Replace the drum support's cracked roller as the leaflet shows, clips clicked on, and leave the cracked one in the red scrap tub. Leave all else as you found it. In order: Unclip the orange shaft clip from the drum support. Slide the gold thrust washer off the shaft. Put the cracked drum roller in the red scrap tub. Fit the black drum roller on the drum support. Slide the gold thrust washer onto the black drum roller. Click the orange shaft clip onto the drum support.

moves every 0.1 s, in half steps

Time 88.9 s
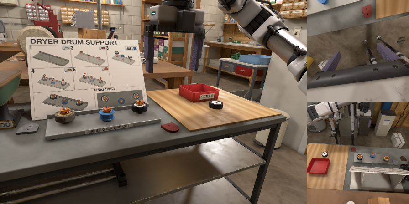C520 R513522362500600500591499542110e581491414

hold
B502503500
B506511500
B511521500
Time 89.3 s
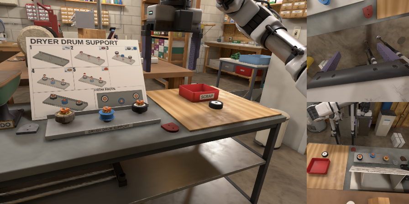C520 R510522363500600500591500542110e579491414

B514526500
B514525500
B510517500
hold
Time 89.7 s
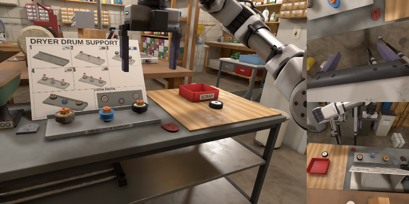C520 R499522363501600500591499543110e568491415

hold
hold
hold
hold
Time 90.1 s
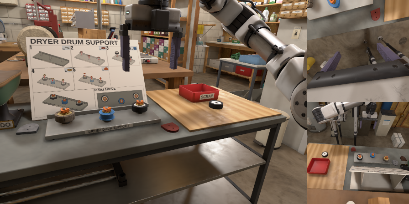C520 R500522363500600500591499543110e568491415

hold
R477510508500500500460
R448522517500502500460
R426534526500502500460
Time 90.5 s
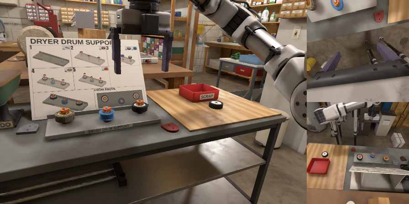C520 R493525366501600500591499542110e565492414

R416538529500504500500
R411540533500504500460
R408540533502502501460
R408540533500502503460
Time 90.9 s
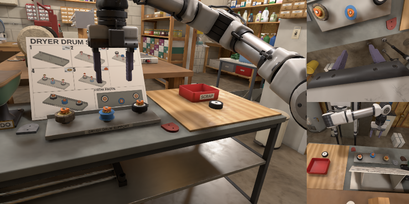C520 R475533372501600500592499540058e553496412

R409540531500504503500
R408540533
R406540532502502501500
R406540532502502501500
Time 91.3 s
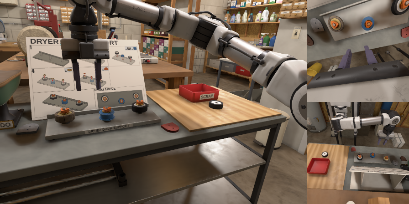C520 R456541379501600500592499538040e540501408

R409540531502504501500
R411540533
R413540529500504503500
R426532526
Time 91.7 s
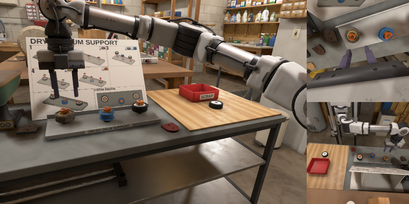C520 R438549385500600500593500536040e526506399

R445524520
R470512511502500501500
R490504503
hold
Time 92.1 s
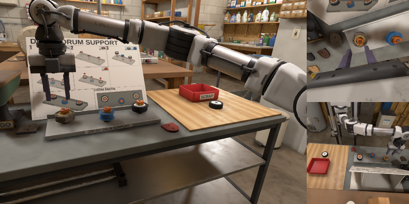C520 R432551387500600500593500536040e520508394

hold
hold
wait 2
R507508515500496500500
R512518525500490500500
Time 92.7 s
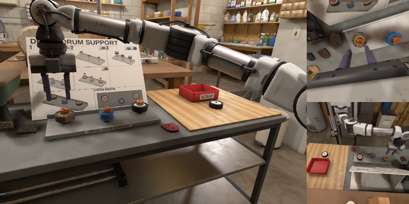C520 R433551388500600500593500537040e521508395

R509530521
R504538508
R500534500
R501526498
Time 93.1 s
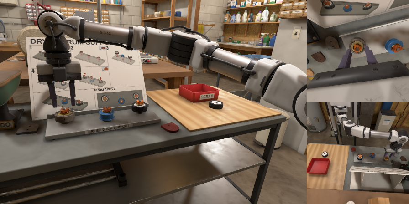C520 R434558391500600500592500540040e523512397

R501520498
R500520500
hold
R500504500
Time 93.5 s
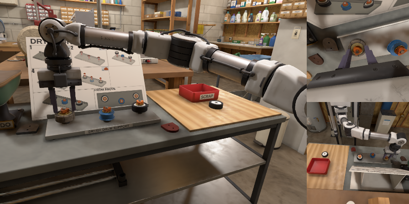C520 R434562390500600500592500540040e523513398

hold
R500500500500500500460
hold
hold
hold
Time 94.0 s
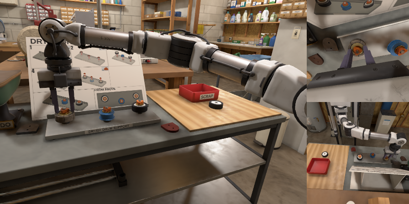C520 R434562390500600500592500540026e523513398

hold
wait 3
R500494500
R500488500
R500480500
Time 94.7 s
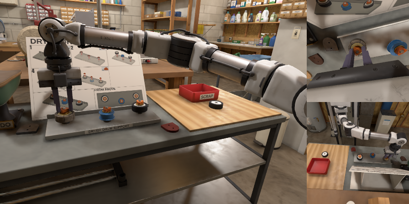C520 R434561391500600500592500540023e523513398

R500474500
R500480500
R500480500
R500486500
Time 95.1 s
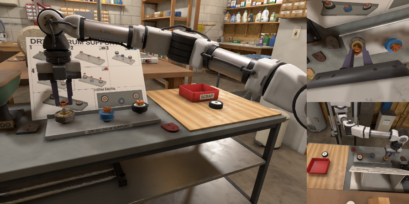C520 R434556390500600500592500540024e523511397

hold
hold
R526500491
R552500483
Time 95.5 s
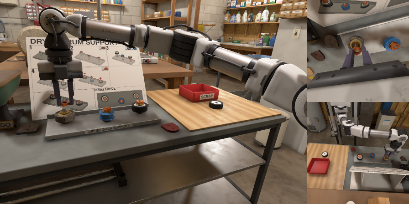C520 R437556389500600501592500540023e524510398

R574506479
R578516477498498499500
R557532482
R527546490
